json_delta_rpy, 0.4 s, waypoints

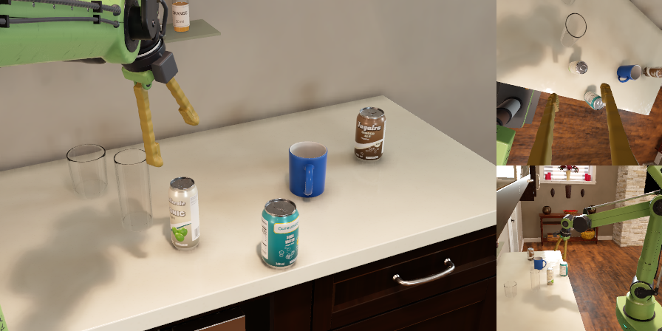R 518 -334 260, 18 -27 -94, 50 -80 33, 86. Camera -424 -46 747, 80 -36 -48, -41 -91 -1

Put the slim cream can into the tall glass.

{"arm": {"position": {"x": 29.9, "y": -16.2, "z": -28.6}, "rotation": {"roll": 10.0, "pitch": -10.0, "yaw": -28.1}}}
